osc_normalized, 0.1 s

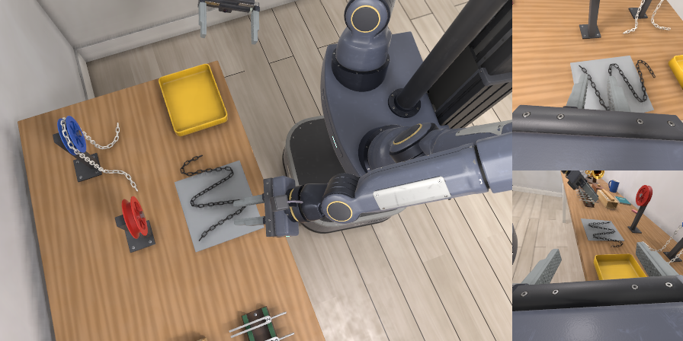R 423 -157 960, 17 96 -22, 95 -10 30, 110. L 473 249 920, 81 -16 -57, -15 -99 6, 28. Camera 472 399 1658, -6 -30 -95, -98 19 0

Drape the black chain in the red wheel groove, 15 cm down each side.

[0.000, 0.000, 0.000, 0.000, 0.000, 0.000, -1.00, 0.021, -0.022, -0.009, 0.015, 0.023, 0.020, 0.49]
